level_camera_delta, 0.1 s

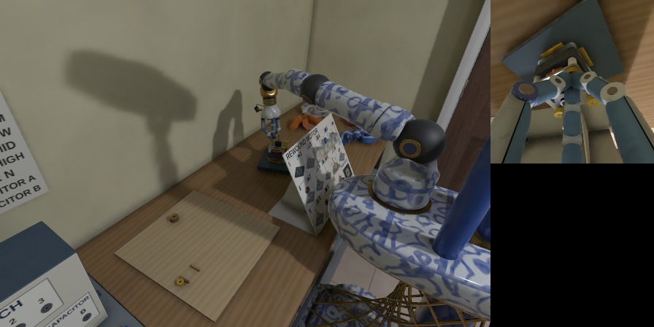R 125 557 1135, 12 99 -8, 97 -10 22, 0, tips 0 -9 148, 6 1 148, -6 3 147. Base. Camera 681, 0 53 85, 100 0 0

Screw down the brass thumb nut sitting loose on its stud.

R500500500494443505500t500509496i489496495m509495495 B500500500
